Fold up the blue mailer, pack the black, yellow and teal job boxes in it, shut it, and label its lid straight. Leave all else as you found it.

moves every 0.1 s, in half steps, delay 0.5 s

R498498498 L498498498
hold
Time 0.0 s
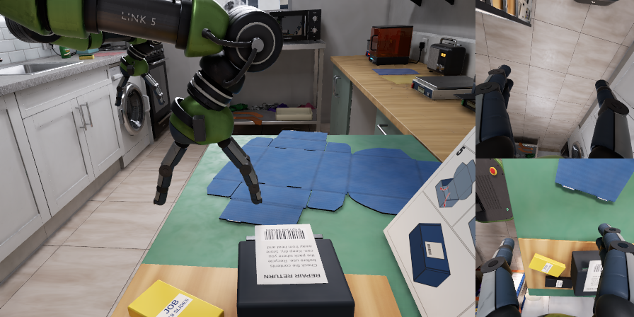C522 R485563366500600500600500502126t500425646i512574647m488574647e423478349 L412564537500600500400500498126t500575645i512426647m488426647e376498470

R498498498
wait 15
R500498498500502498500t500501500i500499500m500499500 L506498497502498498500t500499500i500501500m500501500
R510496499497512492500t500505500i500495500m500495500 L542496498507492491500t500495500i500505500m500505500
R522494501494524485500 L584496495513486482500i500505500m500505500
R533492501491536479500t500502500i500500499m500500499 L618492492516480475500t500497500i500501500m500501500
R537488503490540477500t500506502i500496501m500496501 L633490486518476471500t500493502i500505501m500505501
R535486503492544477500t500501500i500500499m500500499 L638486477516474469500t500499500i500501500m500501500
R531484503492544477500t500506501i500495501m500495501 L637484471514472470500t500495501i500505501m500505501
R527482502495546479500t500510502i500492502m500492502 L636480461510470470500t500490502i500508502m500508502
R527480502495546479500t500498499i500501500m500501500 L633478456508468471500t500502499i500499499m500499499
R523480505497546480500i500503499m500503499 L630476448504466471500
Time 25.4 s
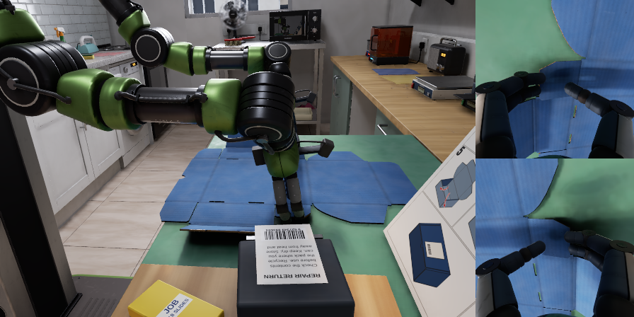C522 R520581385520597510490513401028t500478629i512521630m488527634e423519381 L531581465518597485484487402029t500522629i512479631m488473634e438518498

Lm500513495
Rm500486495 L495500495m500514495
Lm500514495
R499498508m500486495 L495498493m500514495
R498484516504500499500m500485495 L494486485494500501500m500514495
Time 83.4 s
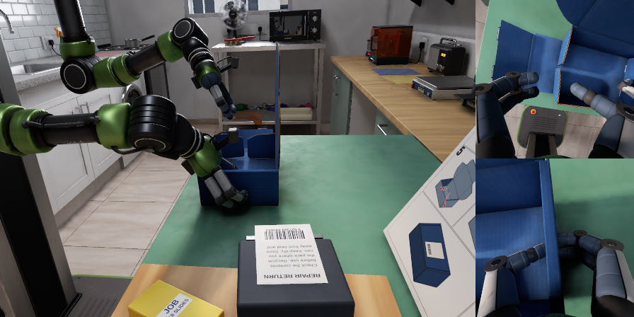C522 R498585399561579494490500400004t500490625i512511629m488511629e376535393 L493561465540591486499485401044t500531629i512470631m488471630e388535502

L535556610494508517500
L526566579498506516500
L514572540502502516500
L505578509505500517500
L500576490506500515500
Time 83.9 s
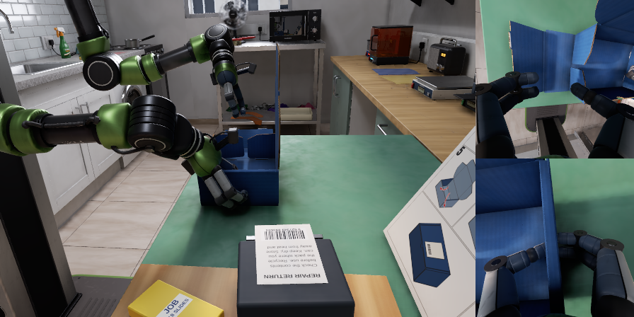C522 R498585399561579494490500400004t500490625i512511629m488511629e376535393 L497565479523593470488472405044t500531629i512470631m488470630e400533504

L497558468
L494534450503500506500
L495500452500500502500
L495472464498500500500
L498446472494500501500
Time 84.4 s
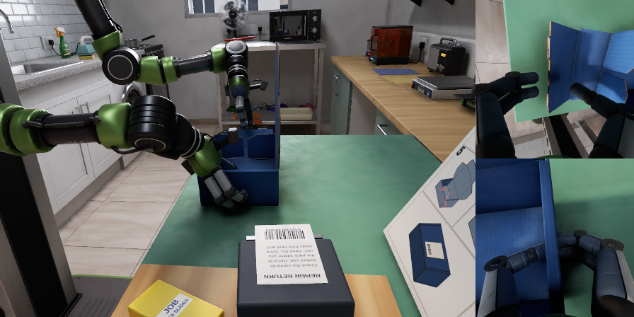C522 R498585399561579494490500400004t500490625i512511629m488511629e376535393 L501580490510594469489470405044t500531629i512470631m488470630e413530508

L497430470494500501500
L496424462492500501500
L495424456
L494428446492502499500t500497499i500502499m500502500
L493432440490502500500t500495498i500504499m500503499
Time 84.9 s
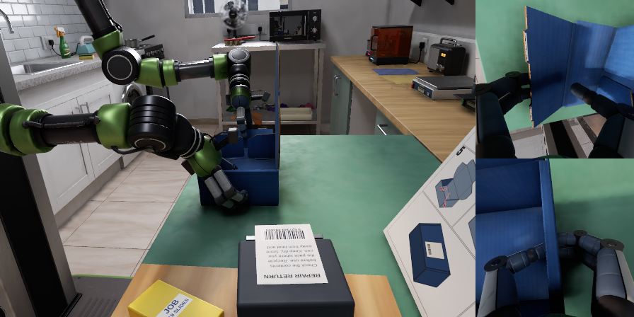C522 R498585399561579494490500400004t500490625i512511629m488511629e376535393 L500581483508595469489470405044t500531629i512470631m488470630e412530506

L492438434488502498500t500492497i500506498m500505498
L492446430486502498500t500495498i500505499m500504499
L493456426486502498500t500496499i500504499m500504499
L493466426486502498500t500501501i500501500m500501500
L493478424486502498500t500500501i500502500m500502500
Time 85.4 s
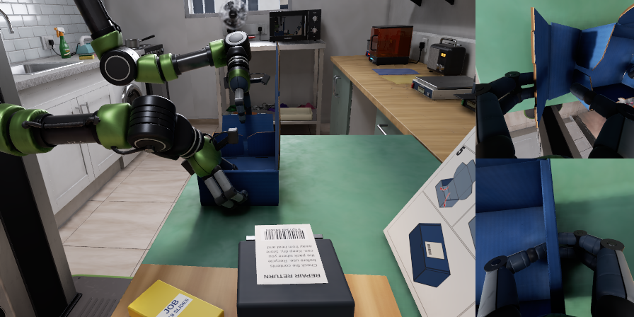C522 R498585399561579494490500400004t500490625i512511629m488511629e376535393 L500567474507593464489465407041t500529629i512470630m488471630e412531505

L493486426486502498500m500503500
L493494428486502498500
L492502434486500498500t500499500i500501500m500503500
L493510440483502496500t500498500i500502500
L494514448483502496500t500498500i500502500m500503500
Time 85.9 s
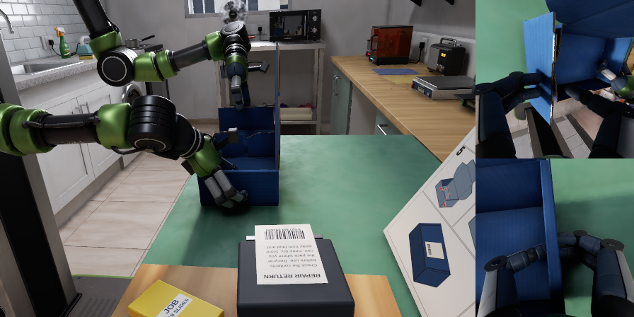C522 R498585399561579494490500400004t500490625i512511629m488511629e376535393 L499558460508589456487457410033t500524627i512475629m488474629e411531502

L497516466t500497500i500503500m500503500
L498514484497500496500t500497499i500503499m500503500
L500514500t500496499i500504499m500503500
L499514508506498497500t500496499i500504500m500503501
L500514510510498497500t500496499i500504500m500502501
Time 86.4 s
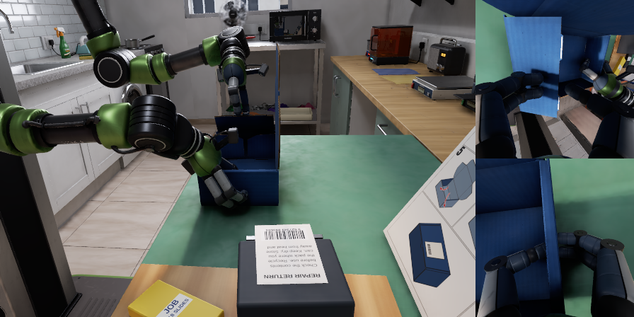C522 R498585399561579494490500401004t500490625i512511629m488511629e376535393 L498559447509584447485449415028t500522628i512477629m488478629e410531500

L499514508516496498500t500495499i500504500m500502501
L501512508520496497500t500495499i500504499m500502501
L501512508522496497500t500495499i500504499m500502501
L501512508522496497500t500496499i500505499m500503500
L501512508520496497500t500496499i500505499m500503500
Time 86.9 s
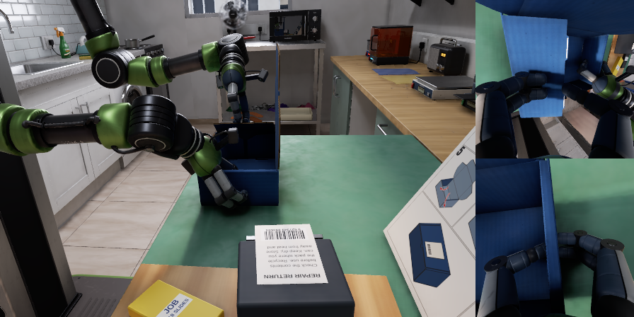C522 R498585399561579494490500401004t500490625i512511629m488511629e376535393 L498561446510584447485448416018t500518627i512482629m488484628e409531500

Lt500496499i500505499m500503500
Lt500495499i500504499m500503500
L500502502504500499500t500496499i500504499m500503500
Lt500496499i500504500m500503501
Lt500496499i500504500m500503501
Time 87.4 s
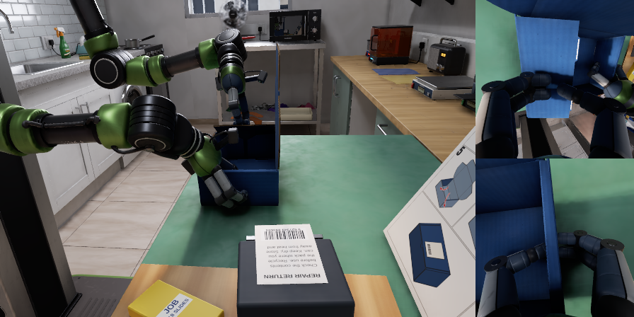C522 R498585399561579494490500401004t500490625i512511629m488511629e376535393 L498563448513590459486460409006t500511625i512488628m488489627e409531499

L498500498500500500500t500507506i500496504m500494506
Lm500492507
Lm500490507
Lm500492504
R500500500500500500500 L500500500t500502501
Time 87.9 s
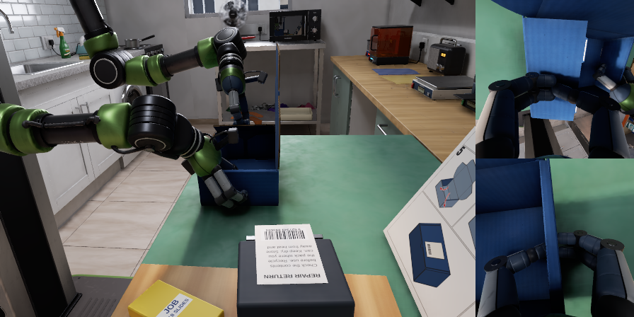C522 R498585399561579494490500401004t500490625i512511629m488511629e376535393 L498564449514592463487465407000t500505624i512494627m488495626e409531499

Lt500501500m500494503
hold
hold
Lt500499500
hold
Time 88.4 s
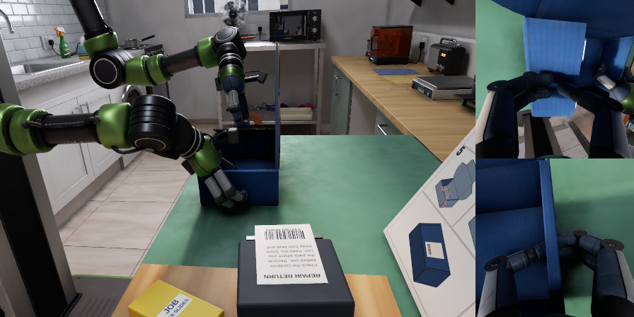C522 R498585399561579494490500401004t500490625i512511629m488511629e376535393 L498564449514592463487465407006t500512629i512490630m488489631e408531499

R498506498502500498500i500493497 Lm500497502
R495508497501500496500
hold
Rm500492497
Lm500498502
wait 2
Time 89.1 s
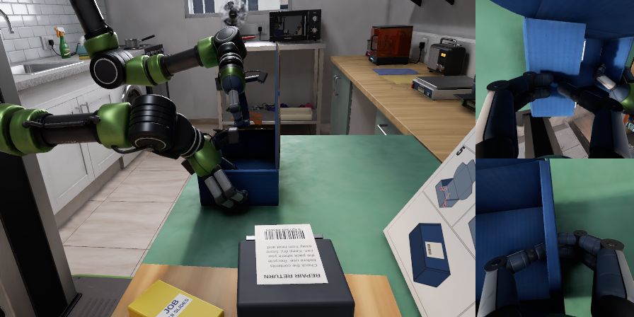C522 R498584399561579494490500401004t500490625i512511629m488511629e376535393 L498564449514592463487465407006t500512629i512490630m488488631e409531499

L497500496494502501500t500503500i500497500m500495502
L497498494490502501500t500501500i500499500m500498502
L497502496494502501500
L498506500504500499500t500499500i500501500
hold
Lm500499501
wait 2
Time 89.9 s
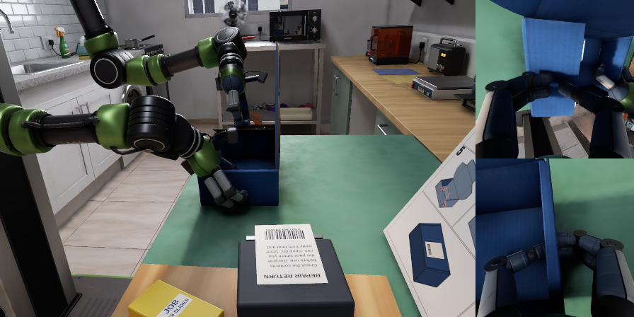C522 R498584399561579494490500401004t500489625i512510629m488511629e376535393 L498564449513591460486462408009t500513629i512488631m488487631e409531499

hold
L500508500516496498500t500502500i500498500m500495502
L502512502530494497500t500504500i500496500m500493502
L503512504542492496500t500506500i500494500m500490502
L503508506546492495500i500496500m500490502
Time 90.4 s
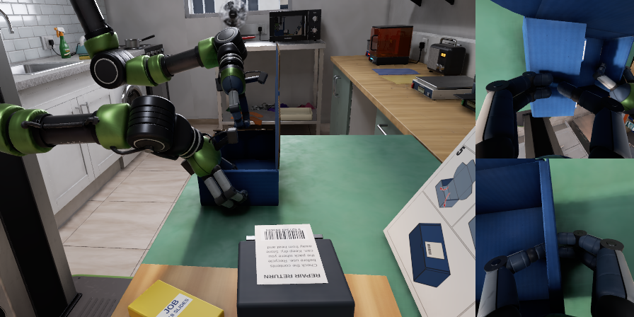C522 R498584399561579494490500401004t500489625i512510629m488511629e376535393 L498564449513592463486464408007t500512629i512489630m488489631e409531499

L501506508545492493500t500508500i500494500m500487502
Rt500507496i500495497m500494497 L499502508543492491500m500489501
L499500508537492490500t500509500i500494500m500488501
L499500506528494488500t500509501i500495500m500493500
L499502506522494487500t500509501i500494500m500499499
L499502506520496485500t500510501i500493500m500500499
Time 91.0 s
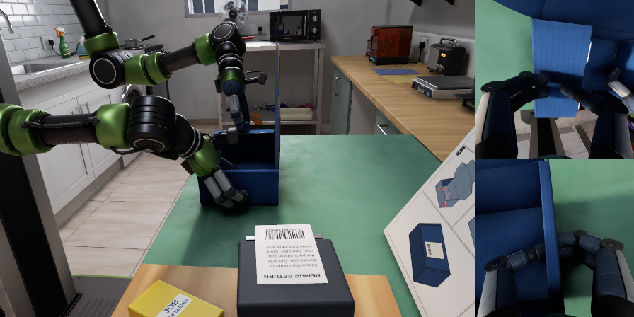C522 R498584399561579494490500401004t500489625i512510629m488511629e376535393 L499566450516597483489485402018t500518629i512484631m488483630e409531496

L497502507520496485500t500509501
L497502507518496485500t500509501i500494500m500497500
L497502507512496486500
L497502507506496485500t500508502i500495502m500495502
L497502507502498486500t500506503m500497502
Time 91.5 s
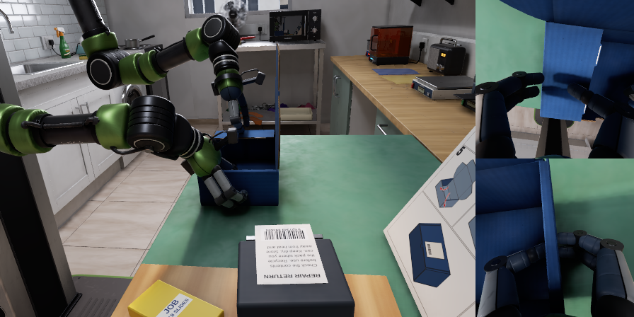C522 R498584399561579494490500401004t500489625i512511629m488511629e376535393 L499566452523597505494507400038t500529629i512476631m488471631e407531495

L497502507502500484500t500506505i500496504m500496504
L495500507500500484500t500505506i500497504m500497504
L495500507500500484500t500503505
L495502505495502483500t500500503
L496508503493504481500t500498502
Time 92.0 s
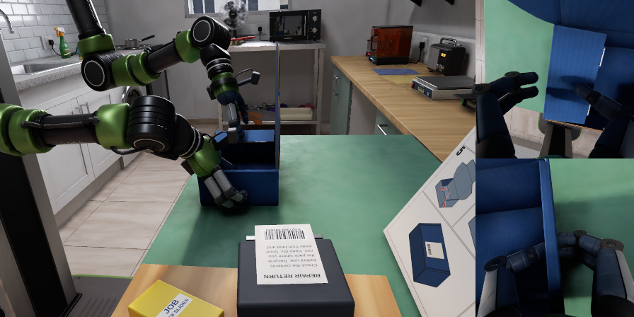C522 R498584399561579494490500401004t500489625i512511629m488511629e376535393 L499567454531594514497516401052t500538630i512469631m488469631e404532495

L498512502489506479500t500496501
L500516502487506480500t500493496i500504495m500504495
L506524499481510479500t500492494
L512532496474514478500t500494494i500504496m500504496
L514536496470518478500t500495496i500503498m500503498
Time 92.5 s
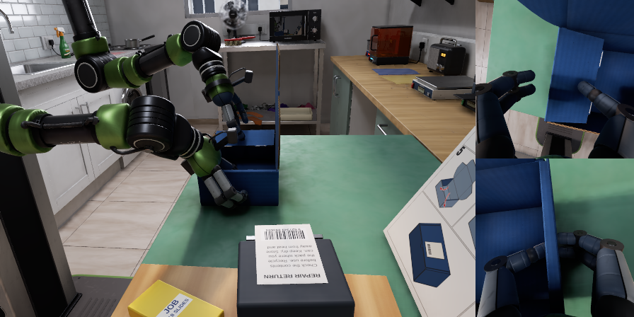C522 R498584399561579494490500401004t500489625i512511629m488511629e376535393 L498567455542590513499515401062t500543636i512464636m488464636e396534498

L512534498471518480500t500497500
L508528499t500491496i500507497m500507497
L502524500t500488494i500509497m500509497
L500520498i500508498m500508498
L498520500500500498500t500495498i500503500m500503500
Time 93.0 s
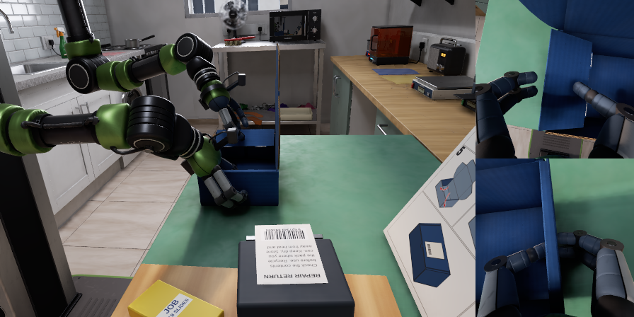C522 R498584399561579494490500401004t500489625i512511629m488511629e376535393 L500571455555584499494503400048t500534631i512469631m488469631e389535501

L498524500t500495499i500504500m500503500
L498528498502500500500t500495500
L499522496t500497501i500502501m500501501
L497518496502500500500
L498516500i500501501m500501501
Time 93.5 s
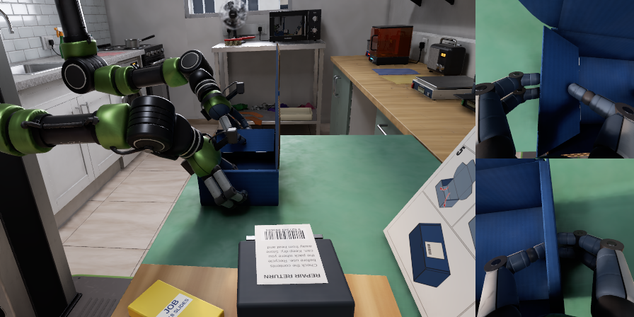C522 R498584399561579494490500401004t500489625i512511629m488511629e376534393 L501575454560579486487493401034t500527627i512475629m488476628e387535502

Rt500508495m500493496 L498516502504498499500t500498500i500502500m500502500
L499516504i500503500m500503500
L499516504t500497500m500503500
L499516506506496499500t500496499i500503499m500503499
L499516508508494499500t500496499i500503499m500503499
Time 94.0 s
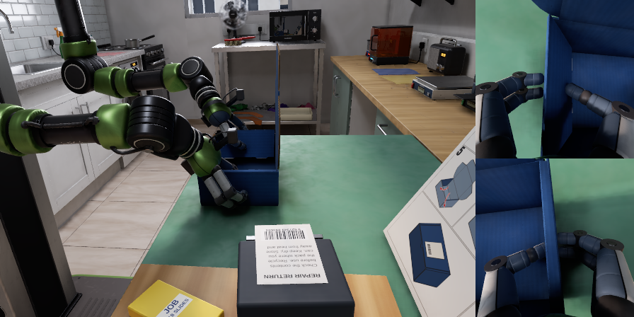C522 R498584399561579494490500401004t500489625i512511629m488511629e376535393 L501579454561578487487494401028t500523627i512478630m488478629e387535502

L499516508510494500500t500495499i500504499m500504499
L497514509508494501500t500495499
L498512510t500495499i500503499m500503499
L498510510t500494499i500503499m500503499
L500508510i500504499m500504499
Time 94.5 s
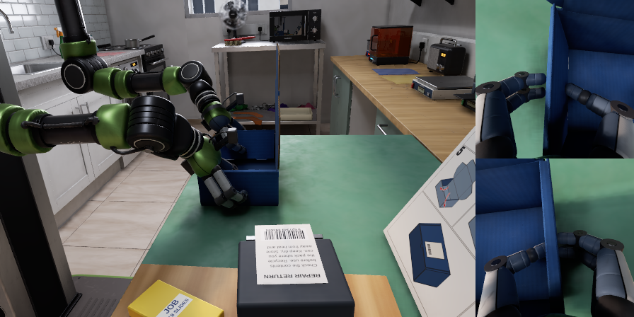C522 R498584399561579494490500401004t500490625i512511629m488511629e376535393 L501581454561578489488495401024t500521627i512481629m488481629e386535502

Lt500494498
Lt500493498i500504500m500504500
Lt500492497i500503499
Lt500491497i500504499m500504499
Lt500491497i500504499m500504499
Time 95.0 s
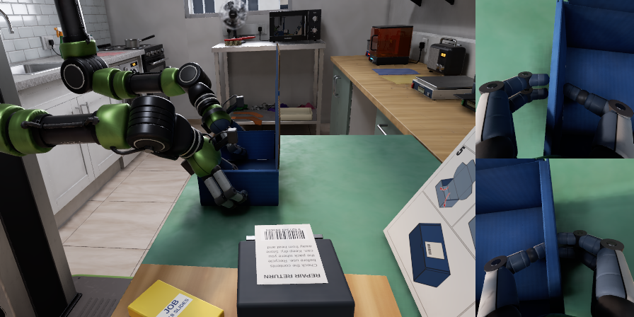C522 R498584399561579494490500401004t500489625i512511629m488511629e376535393 L501583456561579495492500400016t500518626i512485628m488485628e386535502

Lt500490496i500505498m500505498
Li500505498m500506498
Lt500490495i500506498
Lt500490495
Lt500489495m500506498
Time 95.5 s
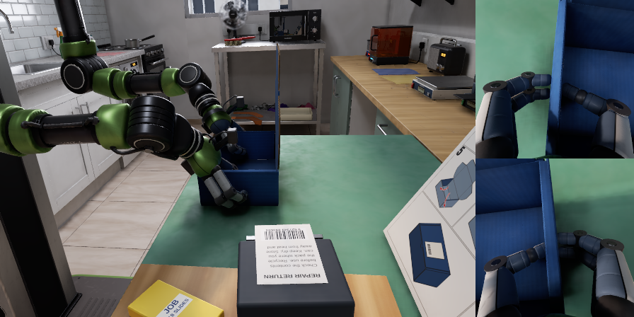C522 R498584399561579494490500401004t500489625i512511629m488511629e376535393 L501583456561579495492500400011t500516626i512488628m488488628e386535502

Lt500489494m500506497
Lt500488493i500506497m500507497
L499508504i500507497
L499514504
L498520502
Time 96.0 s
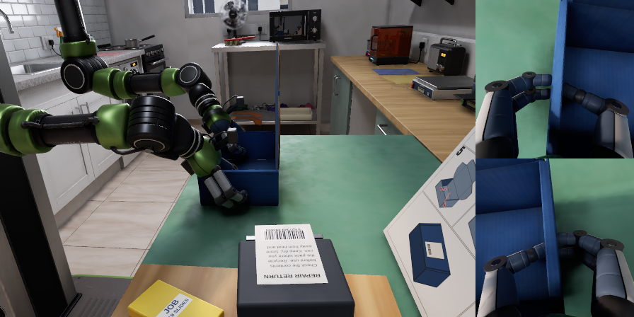C522 R498584399561579494490500401004t500489625i512511629m488511629e376535393 L501583456561579495492500400008t500515626i512489628m488489628e386535502

L498526502t500486492i500508496m500509496
L496532503
L496536503
R498508498 L496540503
L496544503
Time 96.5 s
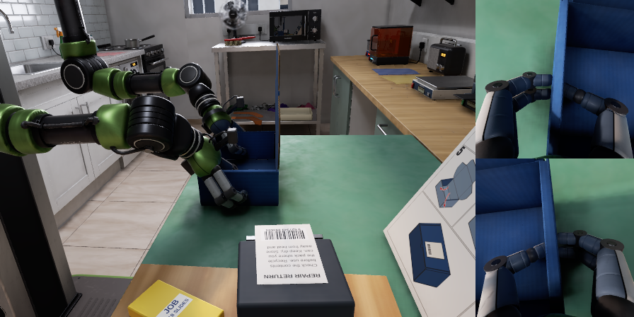C522 R498584399561579494490500401004t500489625i512511629m488511629e376535393 L501583456561579495492500400007t500514626i512490628m488490628e386535502

L496544503
L496544503
hold
hold
L496532503
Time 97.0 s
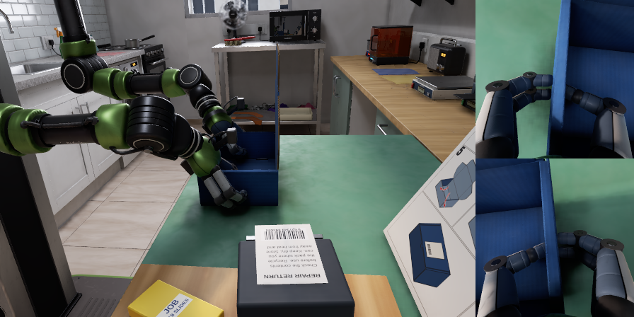C522 R497584399561579494490500401004t500489625i512511629m488511629e376534393 L501584456561579495492500400004t500511625i512490627m488490627e387534502

L496522503
L496514503
L496506503
R495502497500496498500 L498500502
R493498497t500507496i500495498m500494497 L498496502t500492496i500507498m500507498
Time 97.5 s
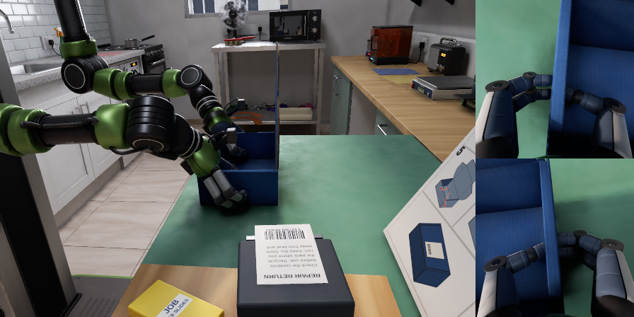C522 R497584399561579494490500401004t500489625i512511629m488511629e376534393 L501585456560580496493500400004t500511625i512490627m488490627e388535502

R491496495500496498500t500502499i500498500m500498500 Lt500497498i500502499m500502499
Rt500499500i500501500m500501500 L498496502t500501500i500499500m500499500
Rt500498500i500502500m500502500 Lt500502499i500497499m500497499
Rt500498500i500503500m500504500 Lt500502499i500496499m500496499
Rt500497500i500505500m500505500 Lt500503499i500495500m500495500
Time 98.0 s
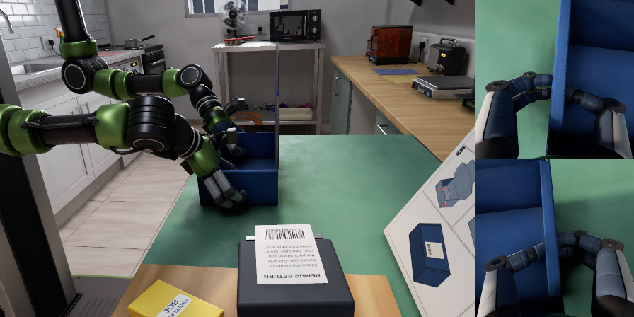C522 R497584398561579494491500400004t500489625i512511629m488511629e376535393 L501585456560580496492500400004t500512626i512490628m488490628e387535502

Rt500493502i500507501m500507501 Lt500506502i500493502m500493502
Rt500491503i500507501m500506501 Lt500508503i500493502m500493502
Rt500492503 Lt500506503i500495502m500495502
Rt500497502m500503501 Lt500502502i500497502
R498492502t500500501 L496494499
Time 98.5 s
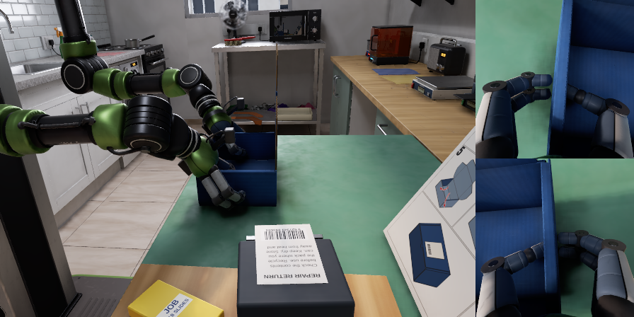C522 R496584398562578495492500400011t500485626i512514629m488514629e375535393 L501584457561579495492500400012t500516626i512487627m488487628e386535502

R494458501 L492458499i500499501m500499501
R488418500 L488418502
R481386493500498500500 L481386511
R473376480500498498500 L475378524502502498500
R461390455495494495500 L467390551503504493500
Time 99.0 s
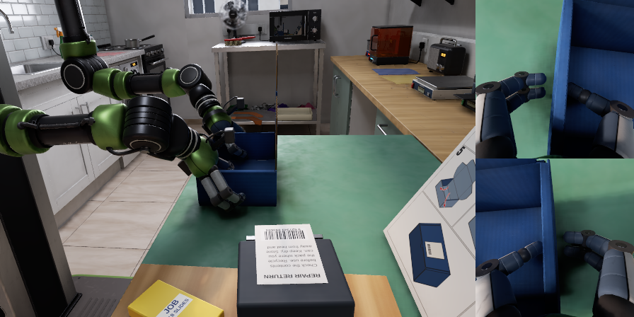C522 R496584398562578495492500400026t500477629i512520630m488520630e375535393 L501584457561579495492500400026t500522629i512480630m488480630e386535502

R449410429493492493500 L461408579507508491500
R442426408491490491500 L457426602508510489500
R441436404491490491500 L455436606508510489500
R455454428 L465456578
R473474458495496495500 L481474545
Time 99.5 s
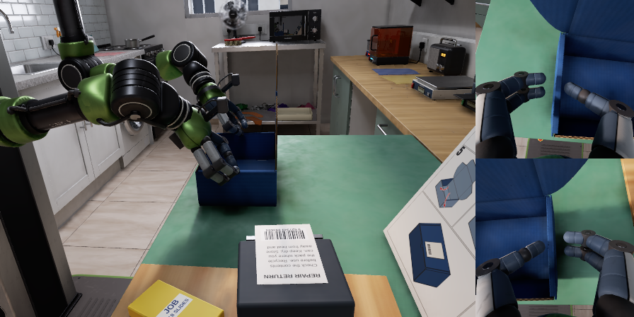C522 R493565396563578495493500400026t500478629i512520630m488521630e372535393 L498565460562578495491500400026t500522629i512480631m488479631e383535503

R489490483 L493490517
L499498506502500500500
hold
hold
hold
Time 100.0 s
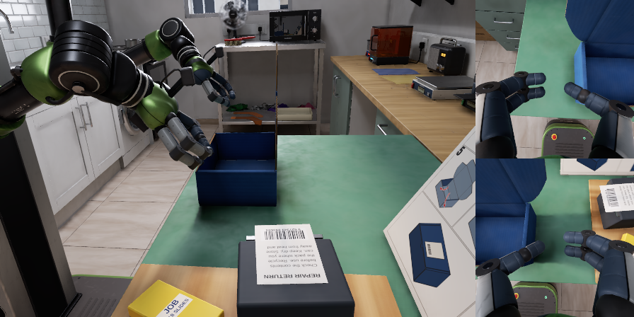C522 R483553380567574495499495400026t500478629i512520630m488521630e368535394 L491553476567574494486505401026t500522629i512480631m488479631e373534504

hold
L496498501
R496498501 L494498501
hold
hold
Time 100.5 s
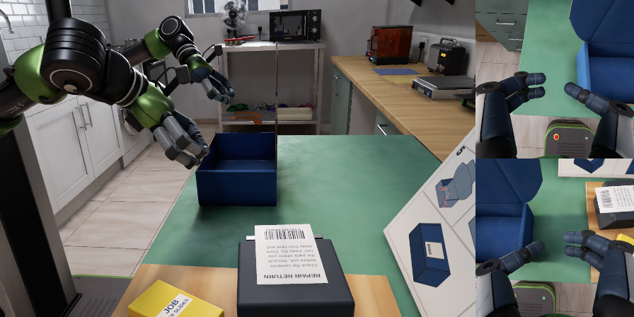C522 R483553380567574495499494400026t500478629i512520630m488521630e368535395 L491553477567574495485506401026t500522629i512480631m488479631e373534504

hold
L498498500
hold
hold
Lt500501501i500499501m500499501
Lt500509508i500492507m500492507
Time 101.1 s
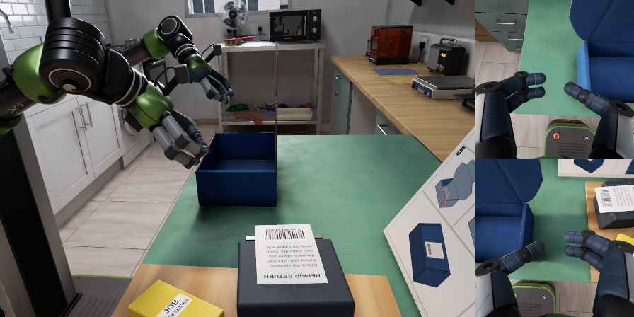C522 R483553380567574495499494400026t500478629i512520630m488521630e367535395 L490553477567574495486506401026t500522629i512480631m488479631e373534504

Lt500527517i500473516m500473516
Lt500539516i500460516m500460516
Lt500539508i500457508m500457508
hold
Lt500514498i500485498m500486498
Lt500507499
hold
Rt500499501i500501501m500501501
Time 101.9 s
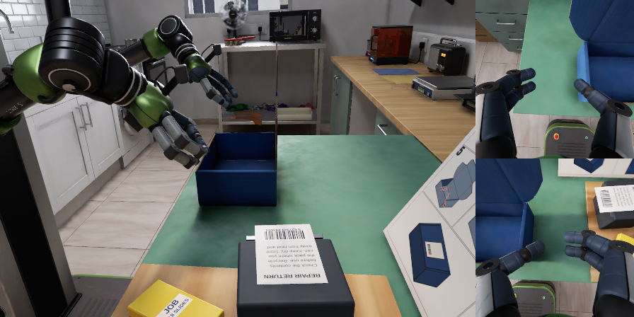C522 R483553380567574495499494400026t500478629i512520630m488521630e367535395 L490553477567574495486506401089t500554647i512448648m488447648e373534504

Rt500491508i500508507m500508507
Rt500473516i500527516m500526516
Rt500461516i500540516m500540516
Rt500461508i500543508m500543508
hold
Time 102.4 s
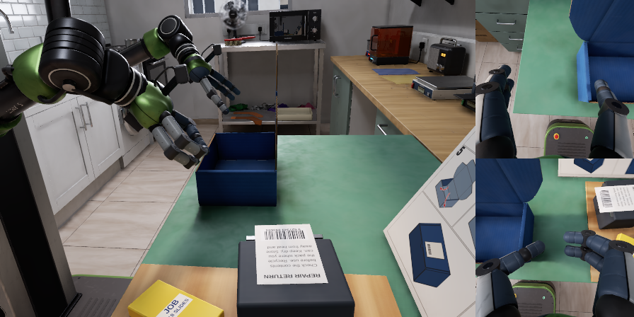C522 R483553380567574495499494400026t500477630i512521630m488521631e367535395 L490553477567574495486506401126t500575646i512426647m488427647e373534504

Rt500486498i500515498m500515498
Rt500493499m500505499
hold
R498496500 L498496500
R498486500e502488500 L498486500e500488500
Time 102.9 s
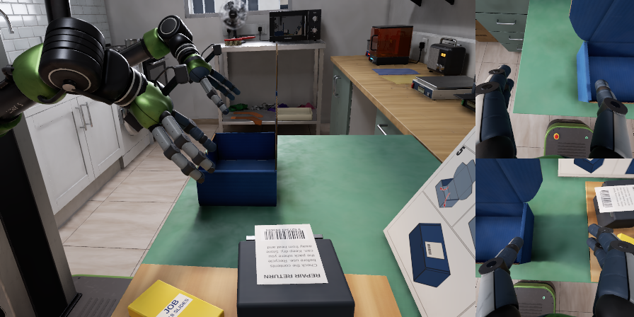C522 R483553380567574495499494400113t500435647i512565648m488565648e367535395 L490553477567574495486506401126t500575646i512426647m488427647e373534504

R498468500e502470500 L498468500e500470500
R498450500e502454500 L498450500e500454500
R498438500e504446499 L498436500e502446500
R498434500e504444497 L498434500e504444499
R498438500e504444499 L498440500e502444500
R498454500e500446500 L498454500e498444500
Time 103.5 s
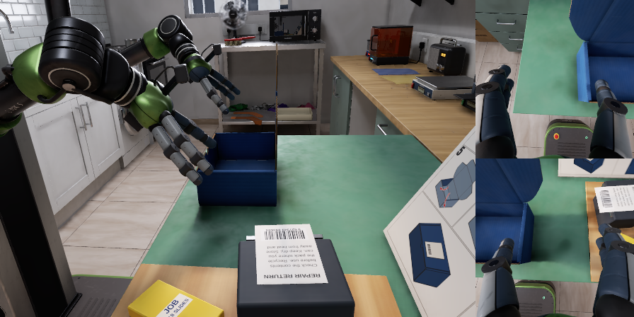C522 R483552380567574495499494400126t500425646i512574647m488574647e368533395 L490552477567574495486506401126t500575646i512426647m488427647e373533504

hold
hold
hold
hold
hold
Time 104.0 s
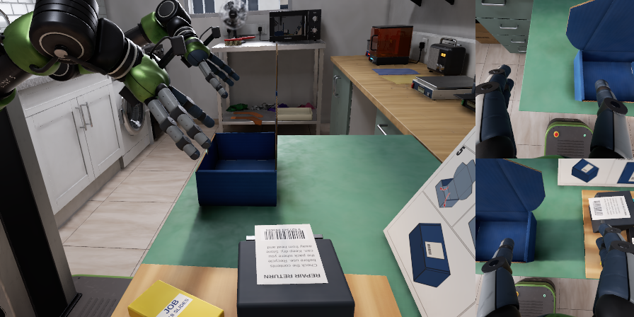C522 R483540380567574495499494400126t500425646i512574647m488574647e368523395 L490541477567574495486506401126t500575646i512426647m488427647e373522504

B501495500
B503484501
B505469501
B507457502
B509447502
B511440502
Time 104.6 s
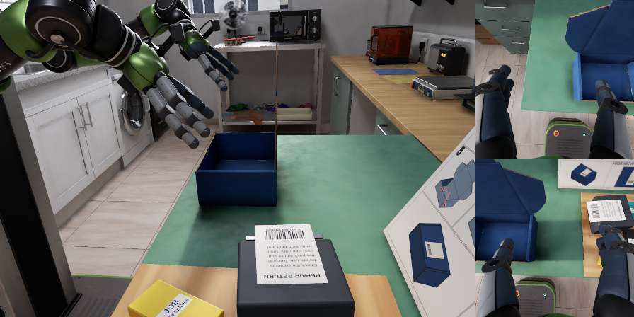C522 R483538379567574495499494400126t500425646i512574647m488574647e368520394 L490538477567574495486506401126t500575646i512426647m488427647e373519503

B511437502
B511438503
B510442503
B509449502
B507460501
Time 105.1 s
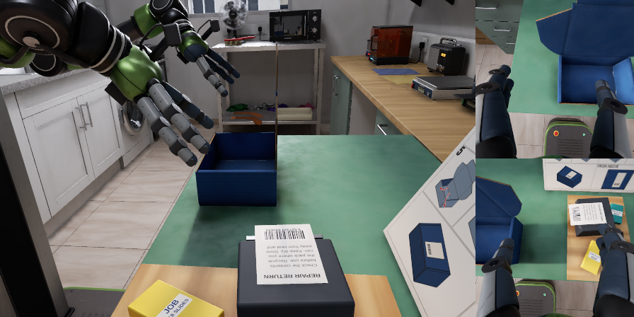C522 R484538357567574495499495400126t500425646i512574647m488574647e369520372 L491538454567574495486506401126t500575646i512426647m488427647e374519481

B505473501
B502487501
hold
hold
hold
